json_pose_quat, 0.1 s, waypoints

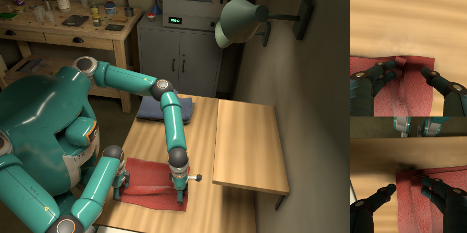R 289 -21 837, 1 2 -100, -22 98 2, 46, tips 0 -32 146, 12 31 147, -12 31 147. L 526 60 836, 10 3 -99, 22 -97 -1, 46, tips 0 32 146, 12 -31 147, -12 -32 147. Base. Camera 682 -506 1783, -25 71 -66, 93 35 3
{"right": {"position": [0.289, -0.021, 0.837], "rotation": [0.004, -0.110, 0.994, 0.009], "gripper": 0.046, "thumb": [0.000, -0.032, 0.146], "index": [0.012, 0.031, 0.147], "middle": [-0.012, 0.031, 0.147]}, "left": {"position": [0.526, 0.060, 0.836], "rotation": [0.011, -0.992, -0.112, -0.052], "gripper": 0.046, "thumb": [0.000, 0.032, 0.146], "index": [0.012, -0.031, 0.147], "middle": [-0.012, -0.032, 0.147]}, "base": [0.000, 0.000, 0.000]}

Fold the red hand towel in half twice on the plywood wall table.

{"right": {"position": [0.290, -0.023, 0.837], "rotation": [0.003, -0.110, 0.994, -0.004], "gripper": 0.050, "thumb": [0.000, -0.034, 0.146], "index": [0.012, 0.033, 0.147], "middle": [-0.012, 0.034, 0.147]}, "left": {"position": [0.526, 0.058, 0.836], "rotation": [-0.002, -0.992, -0.111, -0.054], "gripper": 0.050, "thumb": [0.000, 0.034, 0.146], "index": [0.012, -0.033, 0.147], "middle": [-0.012, -0.033, 0.147]}}
